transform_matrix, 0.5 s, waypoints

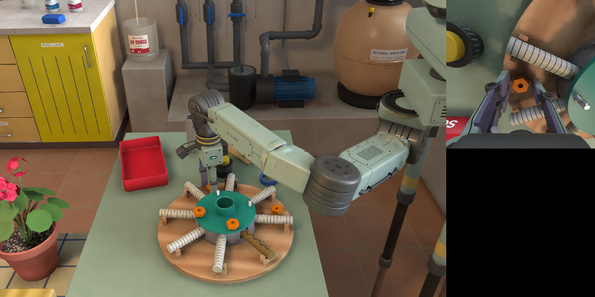R 717 26 39, 0 0 -100, -32 95 0, 37. Base. Camera 626 929 775, 5 -83 -56, -100 -4 -2
matrix: -0.947 -0.323 -0.003 0.717 -0.323 0.947 0.002 0.026 0.003 0.003 -1.000 0.039; gripper: 0.037
base: 0.000 0.000 0.000

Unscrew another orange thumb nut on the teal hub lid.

matrix: -0.980 -0.197 -0.002 0.717 -0.197 0.980 0.001 0.030 0.001 0.002 -1.000 0.097
